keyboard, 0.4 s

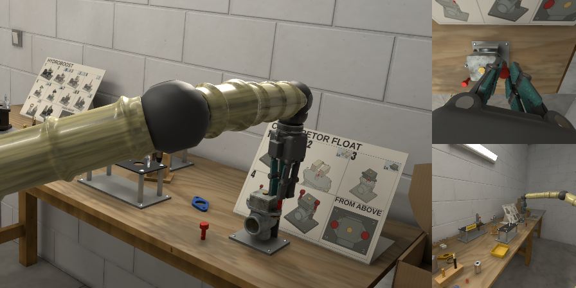R 206 436 1192, 0 100 0, 59 0 -81, 18. Base. Camera 595, 3 27 96, 100 -9 0

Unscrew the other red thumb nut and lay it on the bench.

> d1 s1 q14 x8
